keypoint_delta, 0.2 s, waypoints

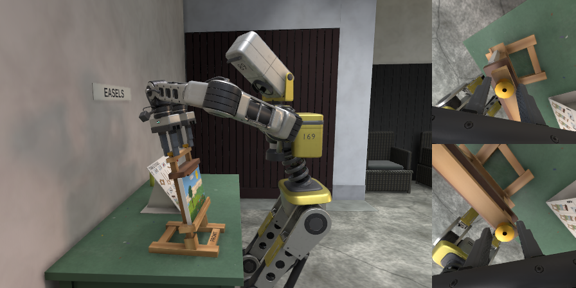R -120 161 1113, 18 98 -3, -79 16 59, 40. L -150 162 934, 18 98 -3, -70 14 70, 41. Base. Camera 1198, 0 14 99, 100 1 0

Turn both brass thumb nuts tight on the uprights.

R500500500511500523490502477 L500500499486502479515498525 B500500500
